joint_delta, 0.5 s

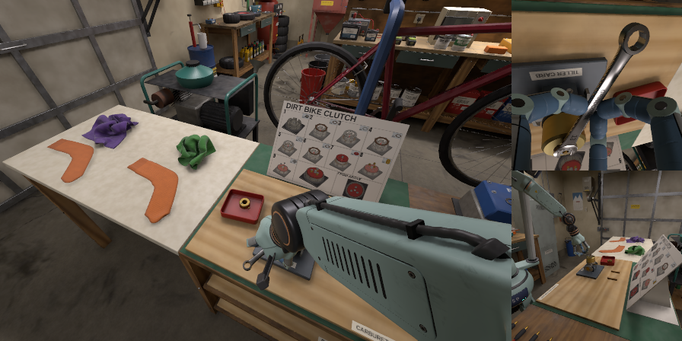R joints -55 7 119 -11 27 -15, 258 393 123, 17 32 -93, 21 91 35, 8, tips 0 -19 132, 7 5 133, -6 6 133. Torso joints 205. Base. Camera 41 261 615, 57 45 -69, 62 -78 0

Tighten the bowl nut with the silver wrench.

R473522479399511708492t500512493i485491487m514490486
